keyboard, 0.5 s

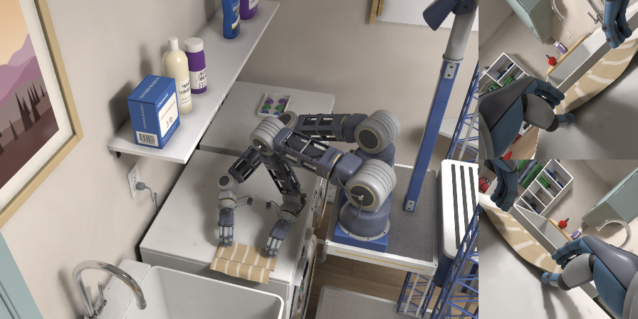R -52 1349 1161, 6 85 -52, -14 -51 -85, 27, tips 12 20 105, 17 60 105, 4 60 105, -10 57 103. L 90 1352 1117, -30 87 -39, 29 47 83, 28, tips 12 -19 104, 18 -60 105, 3 -60 105, -10 -59 102. Camera 1377, -1 64 77, 100 1 0

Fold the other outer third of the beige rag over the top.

R> d2 r16 w10 i8 l2 z5 thumb 1 1 -1 index 0 -1 0 ring 0 3 0 L> d3 r16 w10 i8 l3 z5
